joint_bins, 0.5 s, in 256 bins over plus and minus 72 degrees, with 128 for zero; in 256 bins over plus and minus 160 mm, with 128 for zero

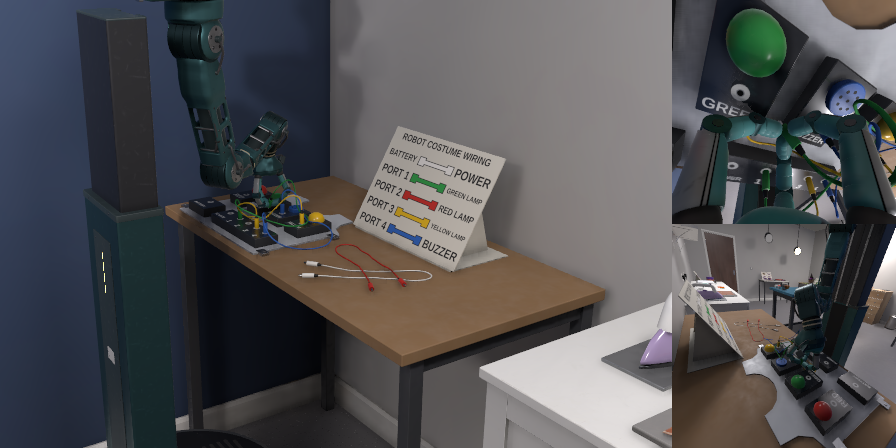R joints -32 9 102 26 -93 126, 371 216 41, 0 -16 -99, 2 -99 16, 9, tips 0 -12 135, 12 7 136, -11 6 136. Torso joints 769. Base. Camera -753 -1921 825, 50 80 -33, 85 -53 0

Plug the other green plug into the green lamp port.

126 129 124 130 133 128 0 128 128 128 128 128 128 128 128 128 128 128 128 128
